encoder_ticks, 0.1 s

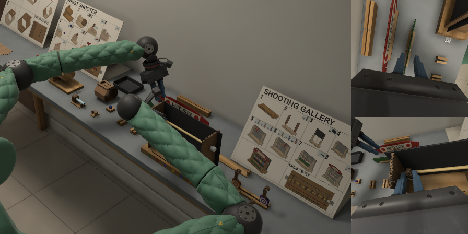R joints 85 27 -73 115 -138 96 74, 795 34 160, 77 4 -64, 6 -100 0, 17. L joints 97 34 -90 69 -67 84 -59, 973 189 103, -2 -37 -93, -100 5 0, 24. Torso joints 465. Base. Camera -215 -821 1124, 64 50 -58, 64 -77 4
3020,2354,1220,3356,476,3135,2894,17,3156,2438,1020,2829,1281,2999,1380,24,465,0,0,2048

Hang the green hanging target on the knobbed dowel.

3027,2354,1228,3372,487,3153,2900,17,3156,2438,1020,2830,1281,2999,1380,24,465,0,0,2048
